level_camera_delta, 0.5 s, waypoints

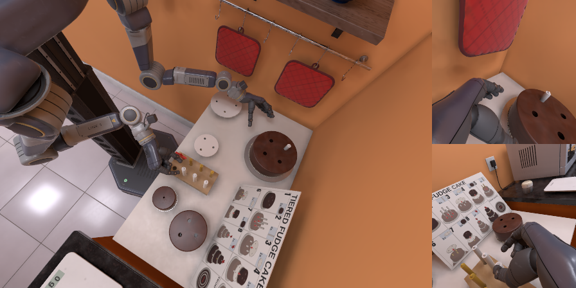R -70 708 208, 80 58 -13, -15 -1 -99, 15, tips 15 26 124, 15 68 125, 6 43 74, -10 40 66, -21 39 60. L 278 740 444, 36 56 -74, -90 -1 -44, 96, tips 15 12 123, 21 -106 124, 4 -106 125, -13 -107 122, -28 -104 102. Base. Camera 851, 9 92 39, 99 -10 0

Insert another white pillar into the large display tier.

R497501501500501500499t500500500i500500500m500500500r500500500l500500500 L500500500500500500500t500500500
